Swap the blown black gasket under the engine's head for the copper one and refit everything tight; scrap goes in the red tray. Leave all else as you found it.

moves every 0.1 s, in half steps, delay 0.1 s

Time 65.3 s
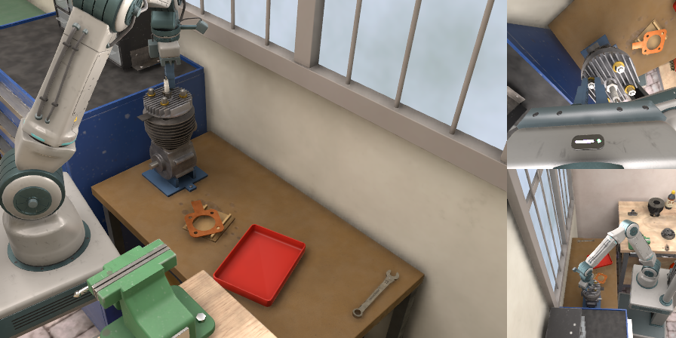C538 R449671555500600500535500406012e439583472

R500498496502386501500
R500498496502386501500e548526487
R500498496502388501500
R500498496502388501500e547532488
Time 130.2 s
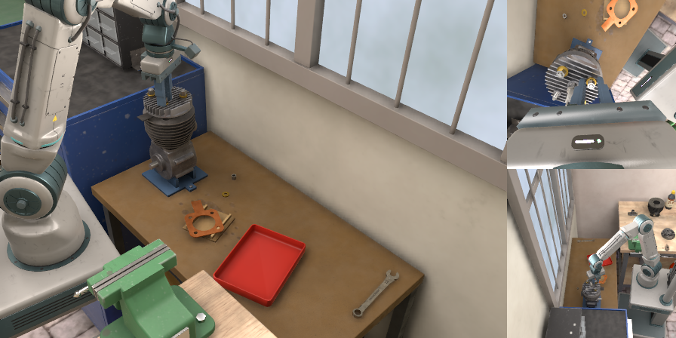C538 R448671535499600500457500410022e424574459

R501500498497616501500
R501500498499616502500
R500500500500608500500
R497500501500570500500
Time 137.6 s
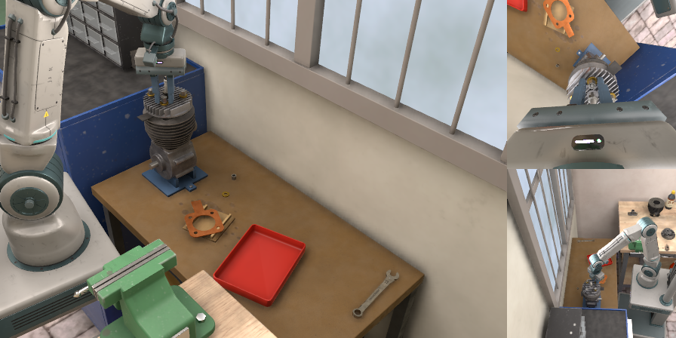C538 R447671534500600500400500501016e417572462

hold
hold
hold
R502500501500454500500
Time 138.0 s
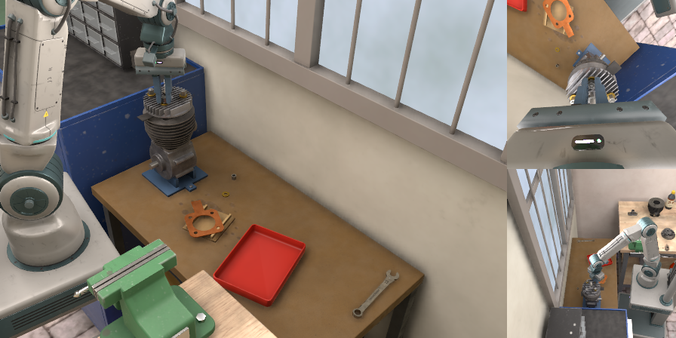C538 R447671534500600500400500501012e417572462

R502500501500408500500e520504493
R502500501500386500500
R502500501503384499500
R500500500503384499500e524504488
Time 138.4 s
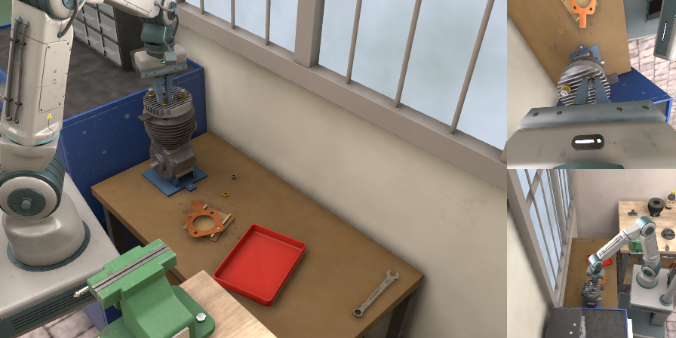C538 R447671535500600500417500444012e419573461

R500500500501384498500
R500500500500384500500
R501500498502384501500e534512483
R499500497502384501500
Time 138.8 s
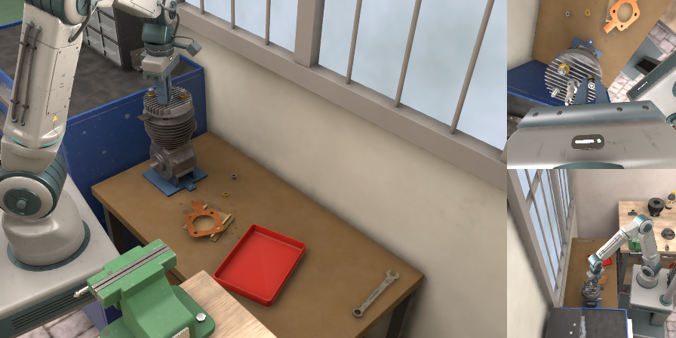C538 R447671535500600500474500403012e425574459

R499500497502384501500e549518478
R499500497502384501500
R500500496502384501500e563528475
R500500496502384501500
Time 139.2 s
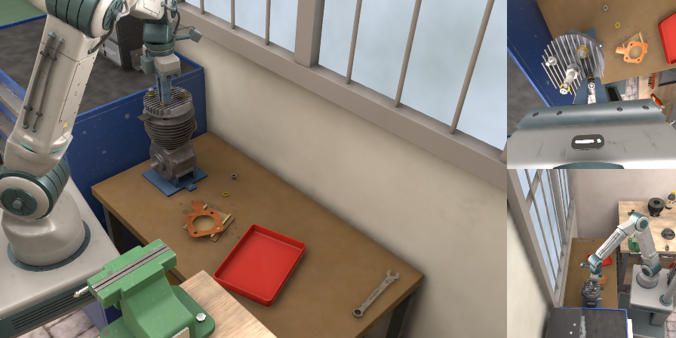C538 R447671535500600500561500421012e434578455

R500500496502384501500e571538476
R500498496502384501500
R500498494502384501500e574550482
R500498494502384501500
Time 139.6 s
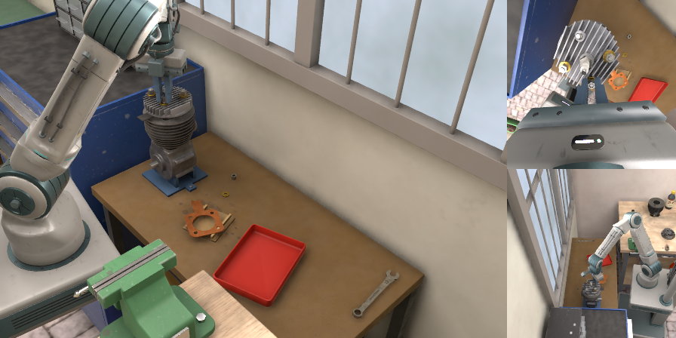C538 R447671535500600500600500491012e448585451

R500498494502384501500
R500498494500382500500e567560494
R502498494500382500500
R502498494500384500500
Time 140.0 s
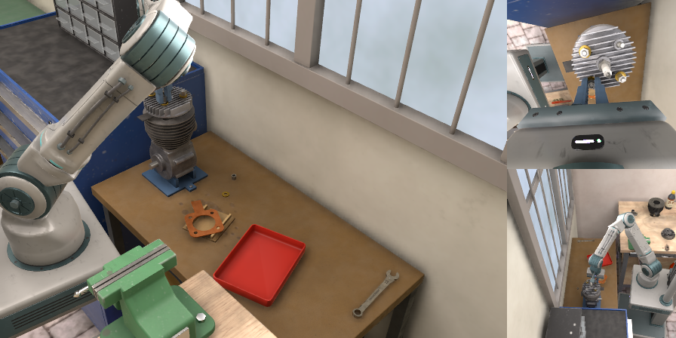C538 R447671535500600500574500567012e461596449

R502498494501384498500e552562503
R502498494503384499500
R502498494502384501500
R504498495500384500500e541562512
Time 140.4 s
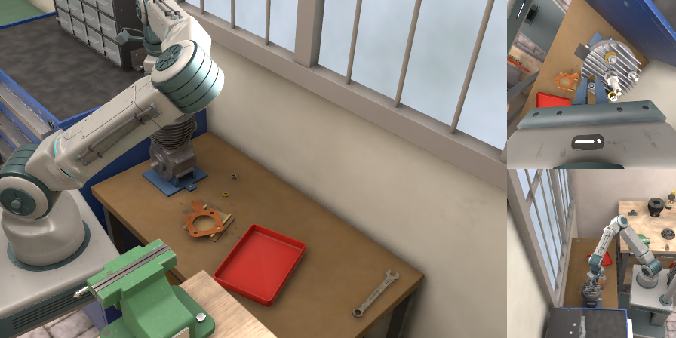C538 R447671535500600500502500600012e472609450

R504498495501392498510
R504498495501430498500
R504498495500472500500
hold
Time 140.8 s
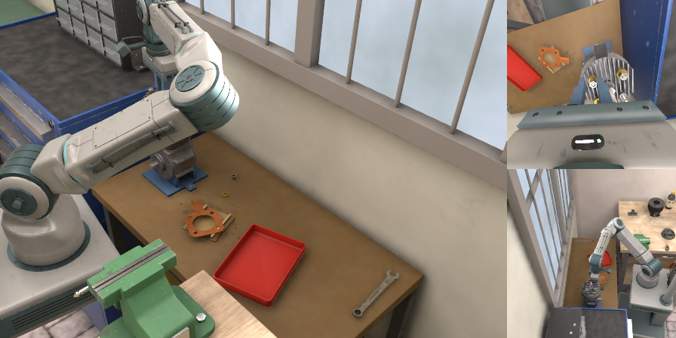C538 R448671534500600500444500583022e479619452

R498500499500508500500
R497500501500544500500e489480496
R497500501500586500500
R499500502499610502500e466446489
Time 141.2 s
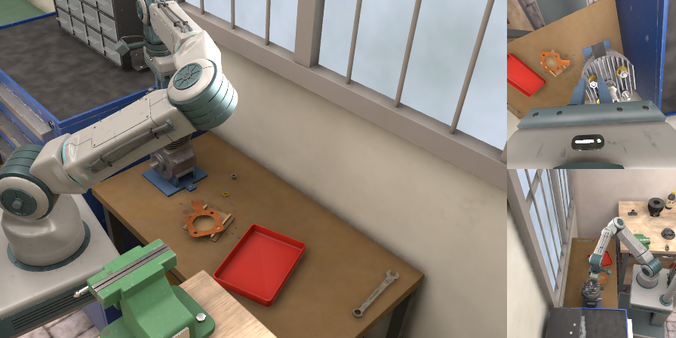C538 R448671534500600500453500588022e478617452

R500498500497616501500
R500500500497616501500e458442492
R500500500498616499500
R500500500500616500500e451442494
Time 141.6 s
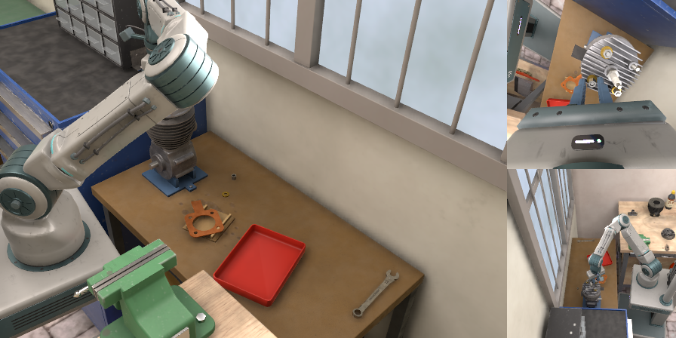C538 R447671535500600500540500592022e470606450

R500500500500616500500
R500500500500616500500e442444499
R498500499500616500500
R498500499499616502500
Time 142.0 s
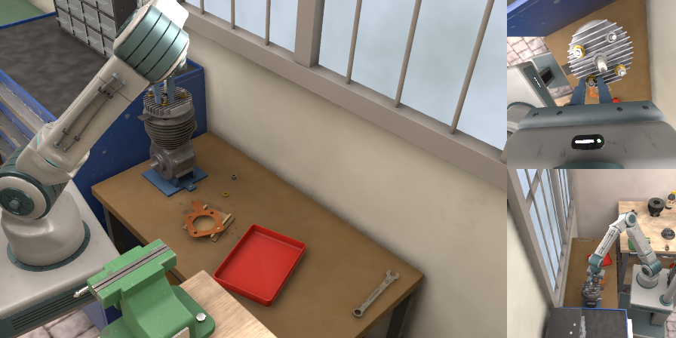C538 R447671535500600500594500534022e459593449

R500500500499614502500e435452511
R501498503497614501500
R502500501498616499500e433460517
R500500500500616500500
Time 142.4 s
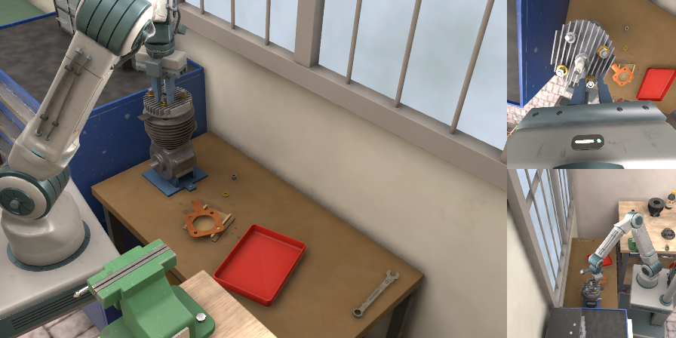C538 R448671535500600500589500455022e445583451

R500500500500616500500
R500498500499614502500e441474520
R499500502499614502500
R500500500500614500500e457484517
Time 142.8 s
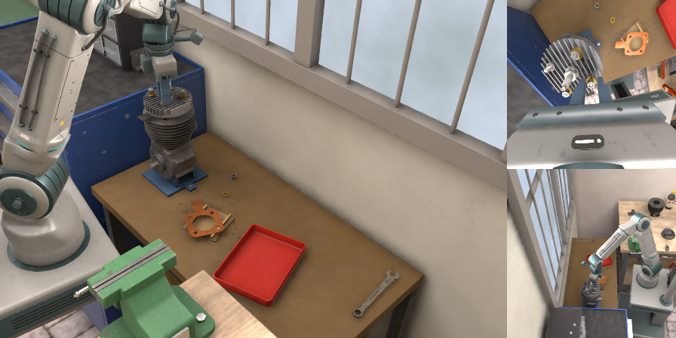C538 R447670535500600500528500404022e431576455

R500500500498616499500
R500500500497616501500
R500500500499616502500
R500500500500614500500e476496508
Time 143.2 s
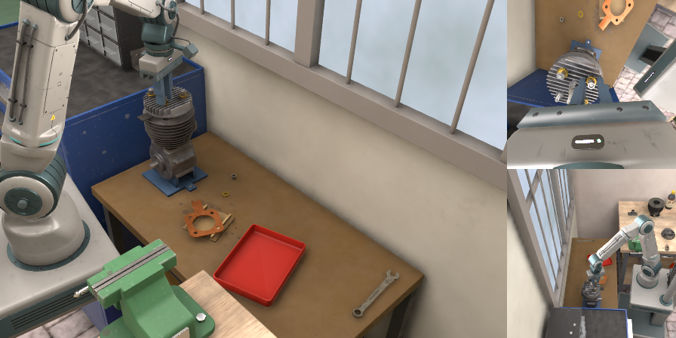C538 R447671535500600500458500409022e423574459

R500500500500614500500
R501500498500616500500
R500498500498608499500
R498500499498570499500
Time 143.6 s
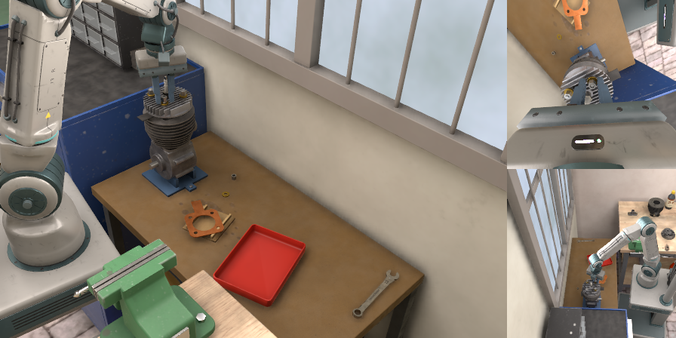C538 R448671535500600501405500468022e418573461

R502500501500528500500
hold
R500500500500500500478
hold
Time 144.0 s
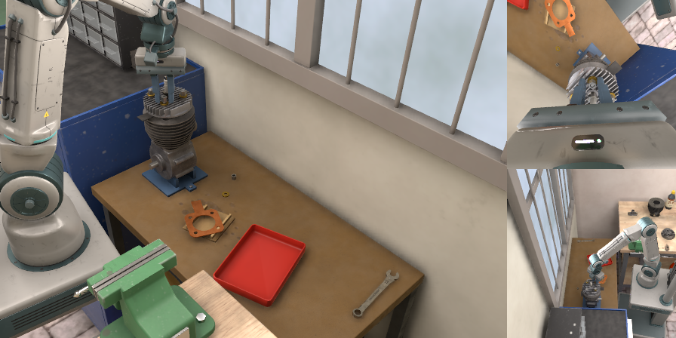C538 R447670535500600500400500499022e417572462

R500500500
hold
hold
hold
R503500499500454500500
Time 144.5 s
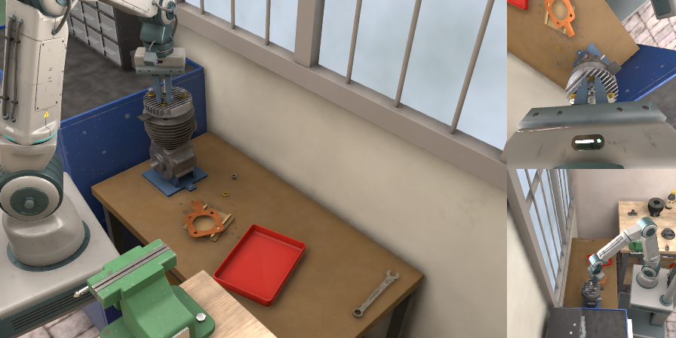C538 R447671535500600500400500499012e417572462

R503500499500410500500e518502492
R503500499500386500500
R501500498502384501500
R501500498500384500500e524506488
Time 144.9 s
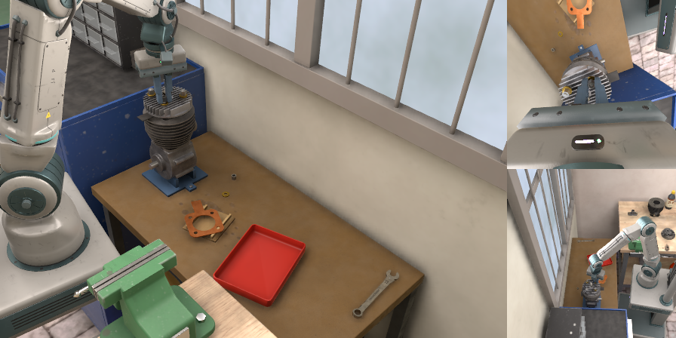C538 R447671535500600500413500451012e419573461

R501500498500384500500
R501500498502384501500
R501500498503384499500e534510483
R501500498503384499500
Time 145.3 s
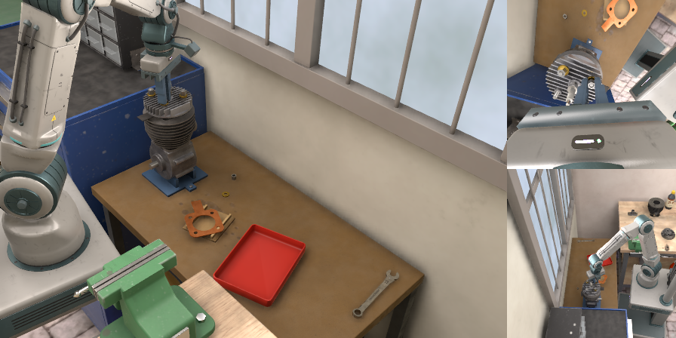C538 R447671535500600500477500403012e424574459

R501500498502384501500e551518479
R499500497500386500500
R500498496502386501500e563526477
R500498496502384501500
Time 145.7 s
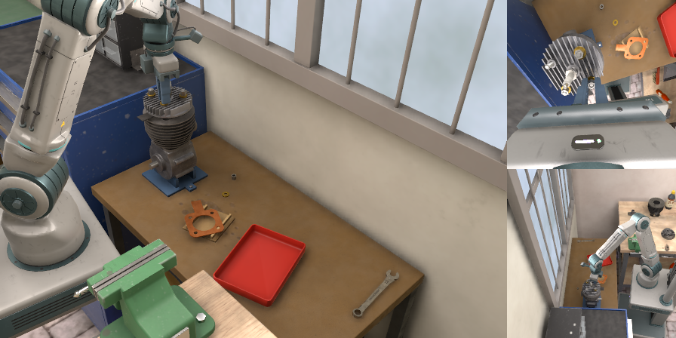C538 R447671535500600500554500416012e434577455

R500498496503384499500e571540478
R500498496502384501500
R500498496502384501500
R500498496500384500500e570552486
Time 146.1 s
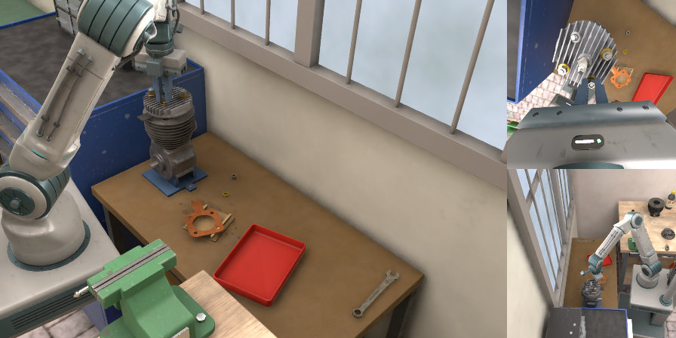C538 R447671535500600500598500482012e448585451

R500498494500384500500
R502498494502384501500
R502498494502384501500e563560497
R502498494500384500500
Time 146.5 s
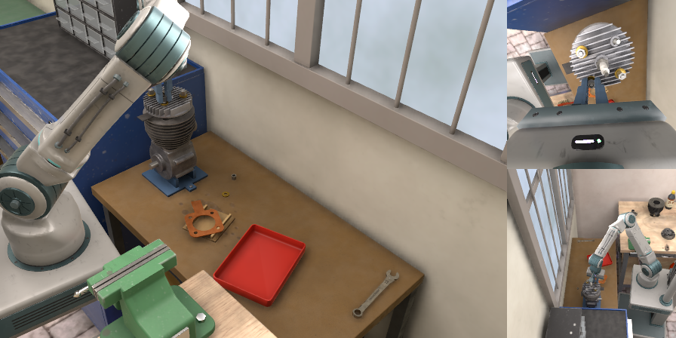C538 R447671535500600500580500560012e461596449

R502496494500384500500e554564504
R502496494501384498500
R502496494501384498500
R502496494503384499500e541562512
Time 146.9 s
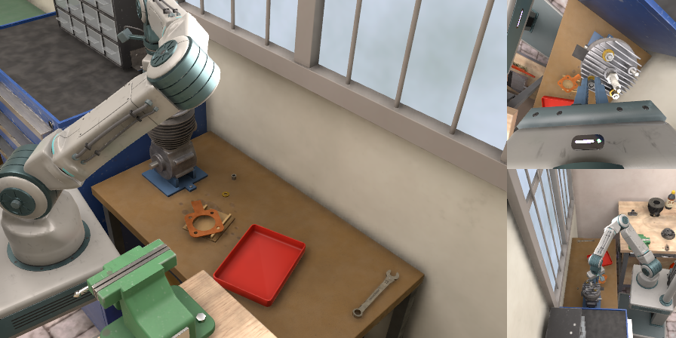C538 R447671535500600500512500599012e472608450

R502496494502392501510
R502496494500430500500
R501498498500472500500
hold
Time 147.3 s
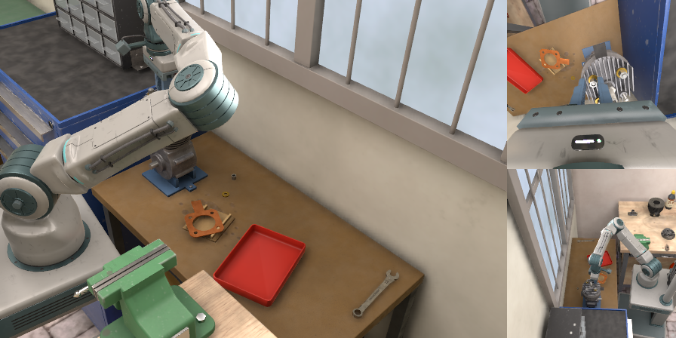C538 R448670534499600500445500584022e478618452

R500500500500508500500
R498500499500546500500e490480494
R497500501500586500500
R497500501500610500500
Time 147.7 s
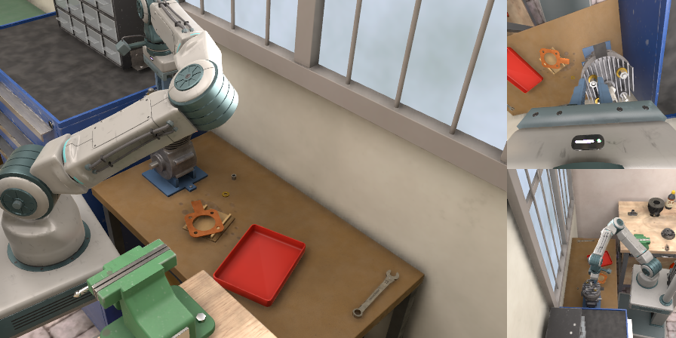C538 R448670535500600500454500589022e478617452

R498500499498616499500e459440489
R498500499497616501500
R502500501499616502500
R502500501500616500500e449440493
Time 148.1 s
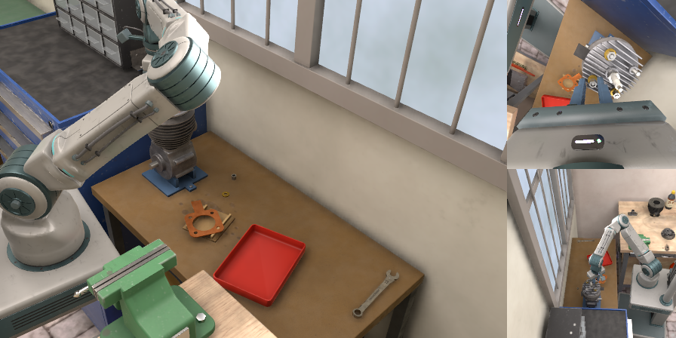C538 R447670535500600500530500595022e470605450

R500500500500616500500
R500500500499616502500
R500500500497616501500e436446505
R500500500498616499500
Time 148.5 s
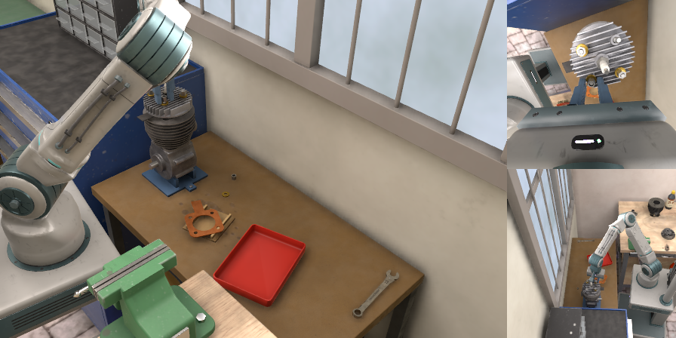C538 R447670535500600500590500543022e458593449

R500500500498616499500e434452511
R498498499500616500500
R500500500499616502500
R500500500500616500500e434466519
